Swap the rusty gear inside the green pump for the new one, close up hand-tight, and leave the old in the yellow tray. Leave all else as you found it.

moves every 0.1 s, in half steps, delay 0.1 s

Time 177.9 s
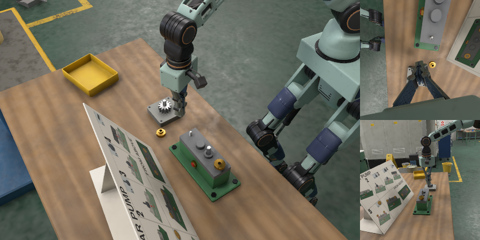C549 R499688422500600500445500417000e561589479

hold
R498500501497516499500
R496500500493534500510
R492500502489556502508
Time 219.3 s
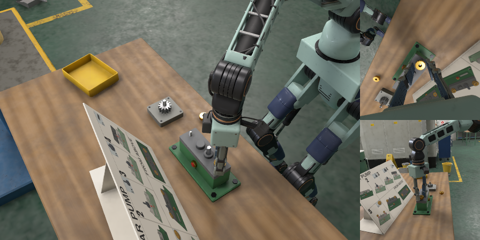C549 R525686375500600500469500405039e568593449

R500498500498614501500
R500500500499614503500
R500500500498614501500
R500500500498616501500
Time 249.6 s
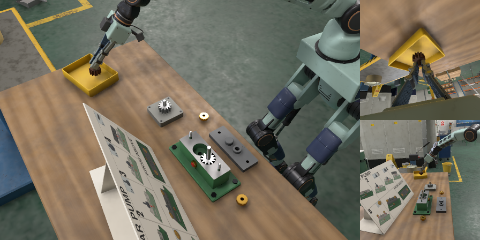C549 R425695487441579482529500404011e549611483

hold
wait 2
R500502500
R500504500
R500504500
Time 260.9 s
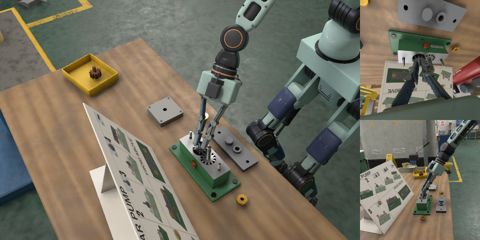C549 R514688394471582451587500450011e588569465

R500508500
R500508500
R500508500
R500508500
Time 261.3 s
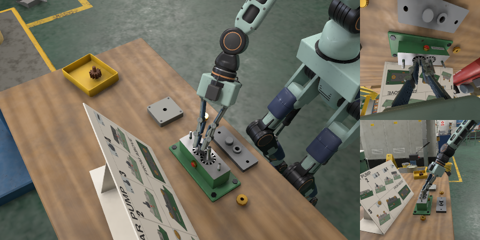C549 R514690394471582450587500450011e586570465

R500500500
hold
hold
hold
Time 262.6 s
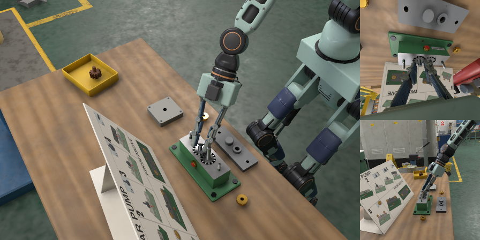C549 R514689395471582450587500450023e587569465

R524458525503498501500
R537458527508490502520
R546476524526468505500
R557496515544448507533
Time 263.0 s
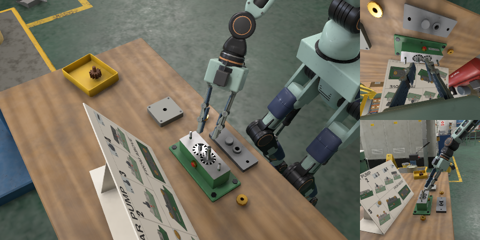C549 R522681401475586455592507461044e598563466

R561510513550438506500
R562516515550432503521
R554530512550428498500
R545544509545428494500
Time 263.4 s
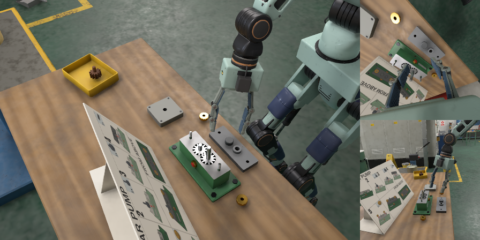C549 R535684403489597479598514515076e602564458

R526554505541432490500
R512552505531442489500
R504546502517468493500
R501536502505490497500
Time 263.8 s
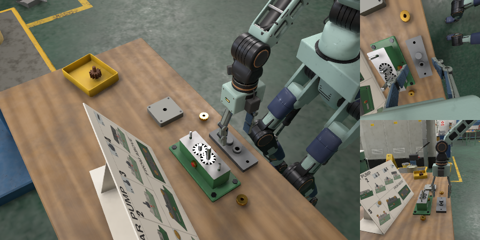C549 R539695404500600500584500554076e595571449

R502518499
hold
R500500500
hold
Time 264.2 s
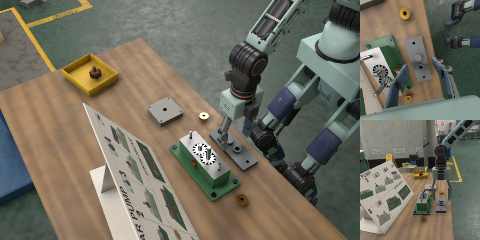C549 R539698404500600500584500555076e594572448

hold
hold
R499518498500500500494
R496538498
R496542498
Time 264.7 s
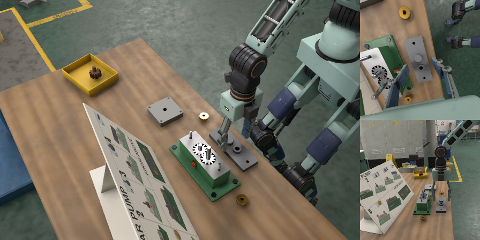C549 R539702404500600500584500555070e592574446

R499532498
R500518500
hold
hold
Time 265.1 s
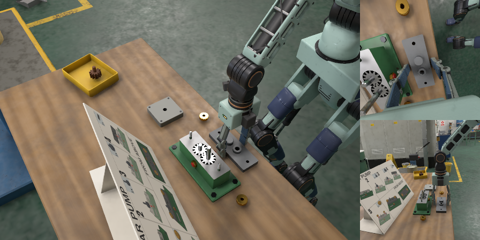C549 R538706404500600500584500555070e590576444

R500498500500500500460
R500500500500500500460
R500500500500500500460
R500500500500500500460
R499500498500500500490
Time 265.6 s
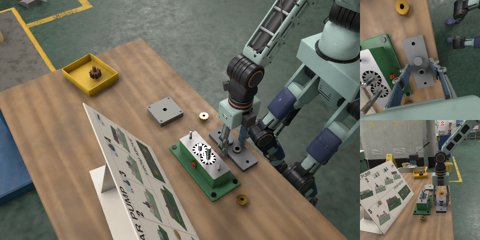C549 R539706404500600500583500555058e590576444

R499500498500500500490
R499500498500500500490
hold
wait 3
R499480498
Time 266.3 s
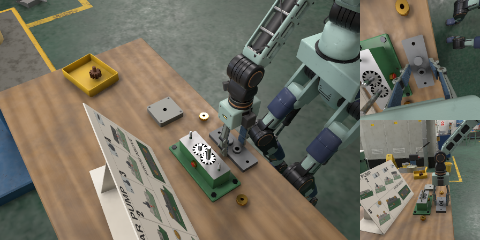C549 R539706404500600500583500555058e590576444

R500458500
R500426500
R500400500
R496390498
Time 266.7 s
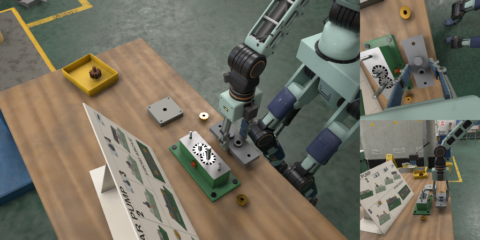C549 R538693404500600500583500555057e595571449

R490394494
R471416482
R447436466
R429464454
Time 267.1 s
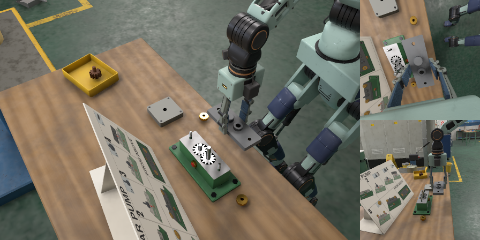C549 R532675399500600500583499555057e596570450

R421486449
R431498454
R446502464
R469506479
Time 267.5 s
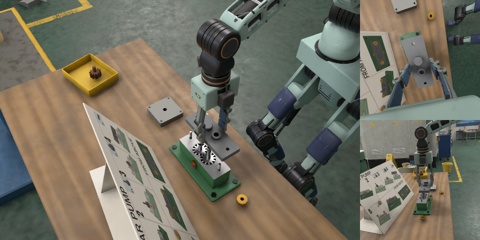C549 R517675390501600501583499555057e585582442

R488510491499502503500
hold
hold
hold
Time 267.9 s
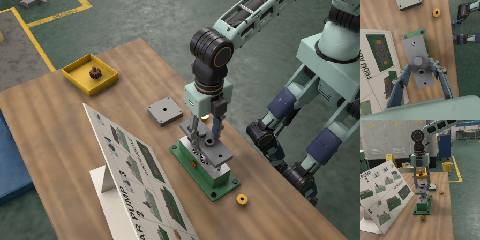C549 R516678388500600500584500554057e584583440

hold
R500494500
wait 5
R503492501
hold
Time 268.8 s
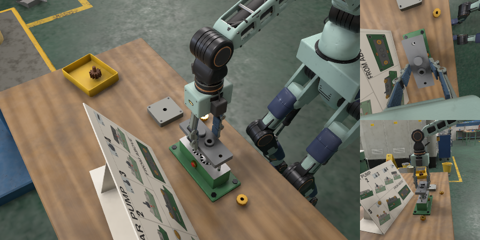C549 R516678388500600500584500554057e584583440

hold
R501492502
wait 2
R501496502498498501500
R501498502
R502498503500498500500
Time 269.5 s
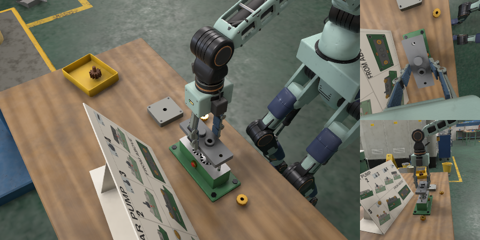C549 R516678389500600500583500555057e584583441

R501496502
R500496500
R500496500
hold
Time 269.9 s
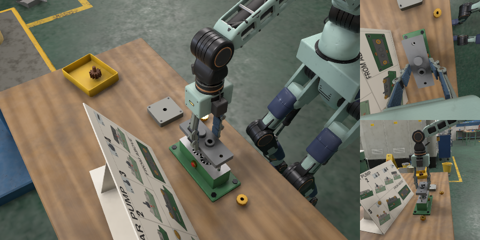C549 R516679389500600500583500556057e584583441

R501496502
R501496502
R501498502
R500500500
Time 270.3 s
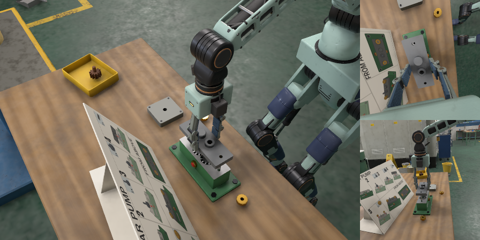C549 R516679389500600500583500556057e584583441

R502502499
R502504499
R501504502
R501502502
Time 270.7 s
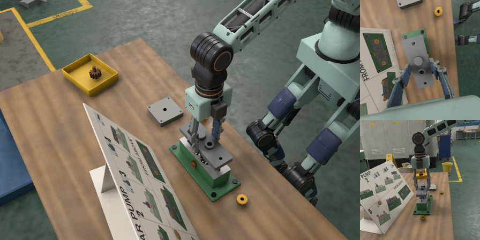C549 R516682389500600500583500556057e583584440

R501502502
R500504500
R500504500
R501504502
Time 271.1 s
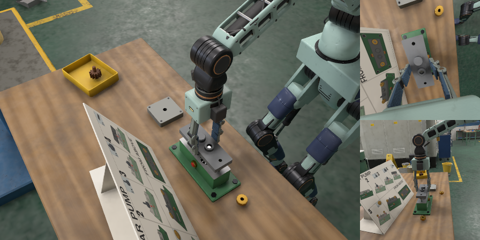C549 R516684389500600500583500556057e583585440

R503502501
R503504501
R500504500
R500504500
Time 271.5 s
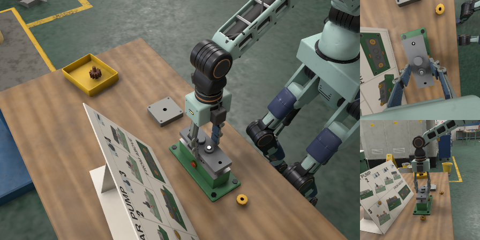C549 R516686389500600500583500556057e582585439

R500504500
R501502502
R501502502
R501504502
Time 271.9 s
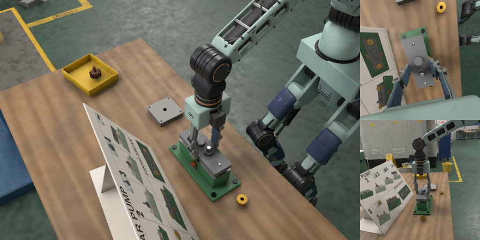C549 R516689389500600500583500556057e582586439

R500504500
R500502500
R500502500
R503504501
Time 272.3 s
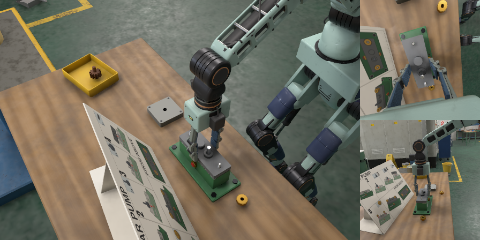C549 R516691389500600500583500556057e581587438

R503504501
R500494500
hold
hold
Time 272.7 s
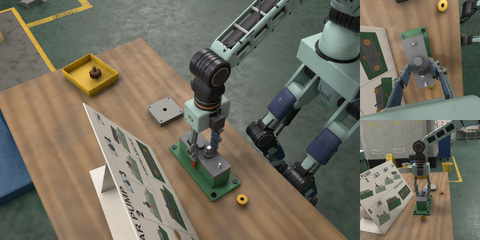C549 R516691389500600500583500556058e581587438

hold
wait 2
R501494502500500500512
R503500501
hold
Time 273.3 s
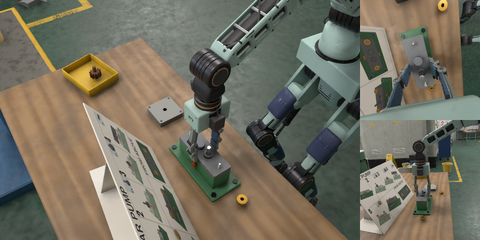C549 R516691389500600500583500556063e581587439

hold
hold
R501488502
R501470502500500500495
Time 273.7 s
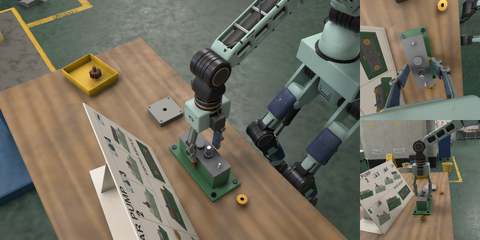C549 R516691389500600500583500556070e582587439

R500444500
R500426500500500500494
R506432494500490500500
R514454485500474500500
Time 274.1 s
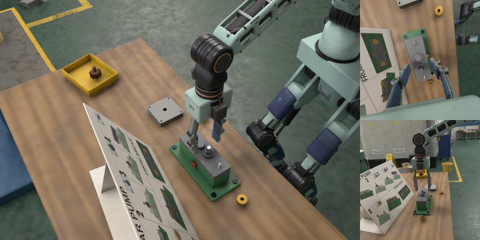C549 R516678389500600500583500556063e584582441

R522480471502448499500
R529496462502418499496
R535508456500400500500
R536512455500394500500
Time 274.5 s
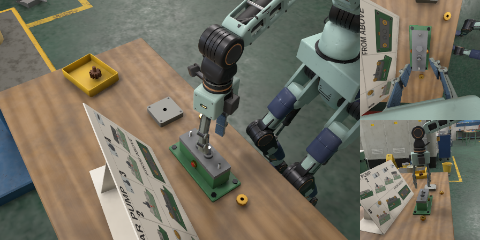C549 R521674382500600500547500588059e585582440

R538516454500390500497
R536520455500392500495
R535524456502390499500
R533528457502390499500
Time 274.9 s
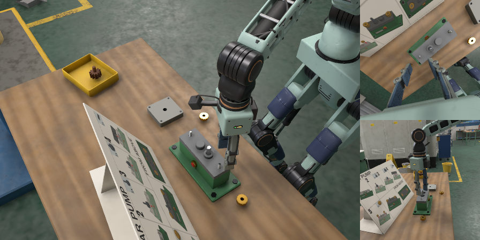C549 R530678372500600500466500594054e584585438

R532532460500390500500
R532536463500390500496
R529540467500390500500
R524548470500390500500
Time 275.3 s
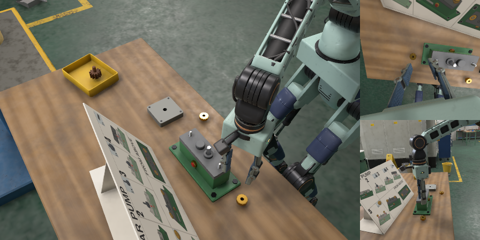C549 R537685363500600500407500537050e581589436

R516552479502394499500
R507552489502402499500
R502542496499422498500
R501530502499444498500
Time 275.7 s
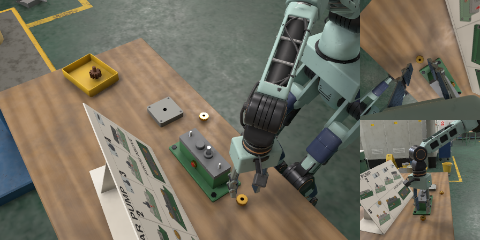C549 R540696360500600500407500462050e577596434

R500516500500470500500
hold
R500500500500498500500
hold
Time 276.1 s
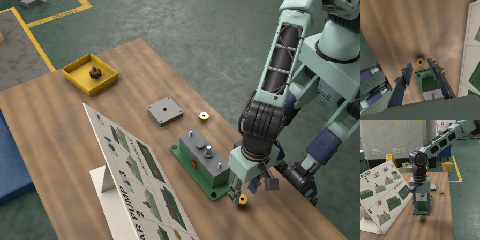C549 R540699360500600500417500444050e575597435

hold
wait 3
R499502498
hold
hold
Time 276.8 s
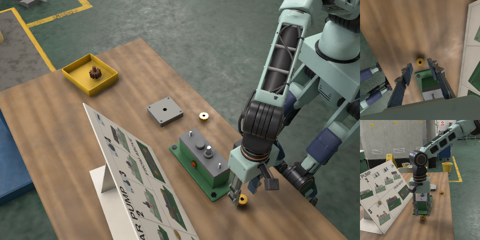C549 R540699359500600500417500445050e575597434

hold
R500514500500500500495
R499530498498500501492
R499534498
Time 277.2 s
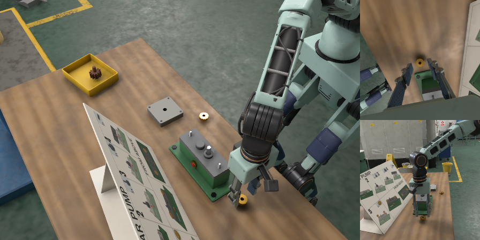C549 R540703359500600500417500444042e575598434

R500524500
R500514500
hold
hold
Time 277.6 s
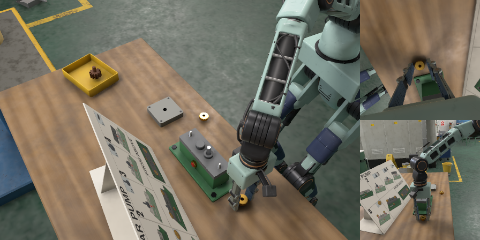C549 R540706359500600499417500445042e574600433

R502498499500500500460
R502498499500500500460
R500500500500500500460
hold
